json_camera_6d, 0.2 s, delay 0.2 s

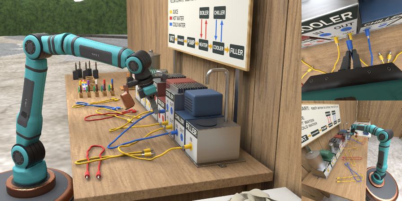R 21 43 1482, 32 90 30, 24 24 -94, 8. Base. Camera 536, -1 -97 -24
{"arm": {"position": [0.021, 0.043, 1.482], "rotation": [0.919, -0.369, 0.138, 0.236, 0.236, -0.943], "gripper": 0.008}, "base": [0.000, 0.000, 0.000]}

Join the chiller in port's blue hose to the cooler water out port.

{"arm": {"position": [0.028, 0.044, 1.484], "rotation": [0.920, -0.369, 0.134, 0.231, 0.232, -0.945], "gripper": 0.000}, "base": [0.000, 0.000, 0.000]}
